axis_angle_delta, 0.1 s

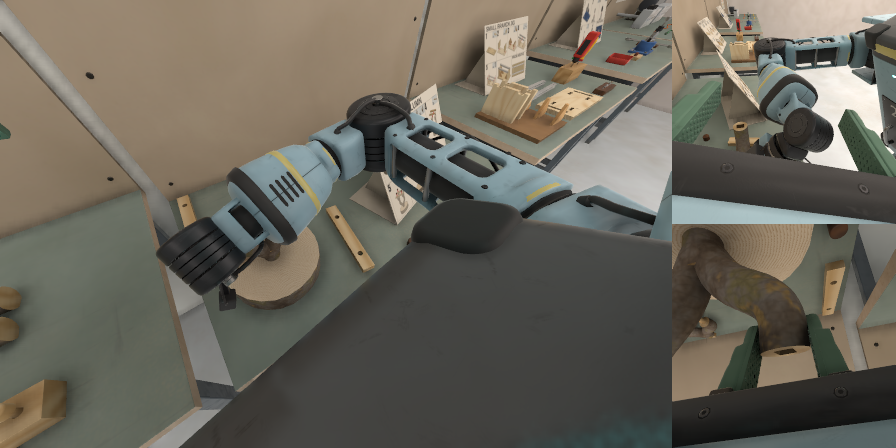R 527 -52 181, 67 -13 -73, 17 99 -2, 40. L 463 74 454, -27 -96 -7, -94 28 -21, 110. Base. Head -41 51. Camera 178 -50 565, 47 -41 -78, -66 -75 0

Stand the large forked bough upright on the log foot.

right position: -0.1 -0.1 0.0; gripper: 5.6
left position: 0.0 0.0 0.0
